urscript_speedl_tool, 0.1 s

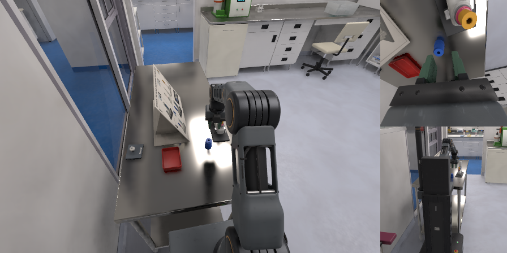R 118 583 594, 0 100 0, 100 0 -4, 34. Base. Head -10 45. Camera 720, 0 71 71, 100 0 0

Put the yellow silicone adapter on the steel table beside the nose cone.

speedl(in_tool([0.169, 0.132, -0.057, 0.00, 0.00, 0.00]), a=5)
rq_move(163)
set_base([0.000, 0.000, 0.00])
set_head([0.00, 0.00])
